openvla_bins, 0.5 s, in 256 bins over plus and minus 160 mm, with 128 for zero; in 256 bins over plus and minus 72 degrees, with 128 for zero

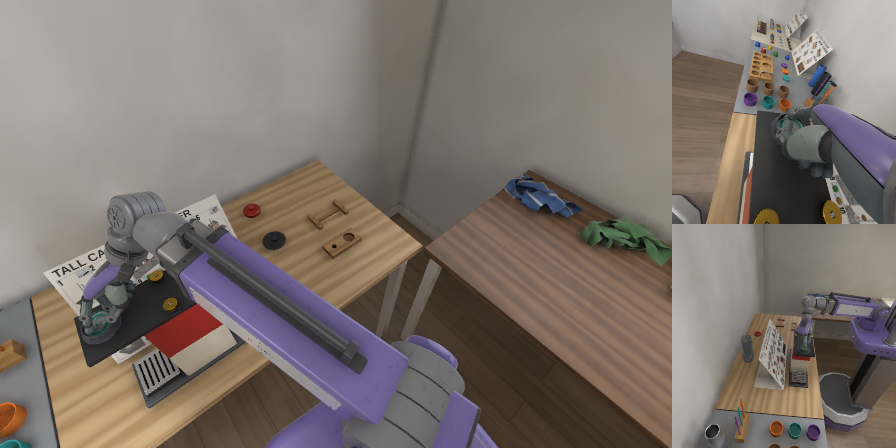R -404 179 622, 14 82 56, -97 22 -8, 0, tips 33 78 94, 29 110 115, 6 29 74, -8 26 69, -19 29 65. Base. Camera 894, 0 -66 -75

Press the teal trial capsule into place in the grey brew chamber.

142 128 128 128 128 128 0 128 128 128 128 128 128 128 128 128 128 128 128 128 128 128 128 128 128
